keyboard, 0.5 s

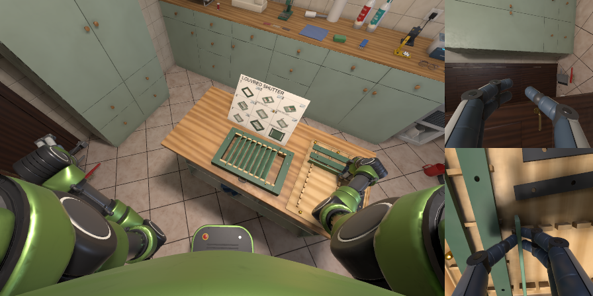R 663 888 337, -1 100 0, -51 0 -86, 1, tips 0 -9 144, 12 9 146, -12 9 147. L -583 508 303, -71 26 66, 16 96 -21, 20, tips 0 19 146, 12 -18 147, -12 -18 147. Base. Camera 931, 0 87 49, 100 0 0

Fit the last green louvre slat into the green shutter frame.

R> a26 r57 w8 i3 q8 l1 x1 thumb 0 0 2 middle 0 -1 0 L> x1
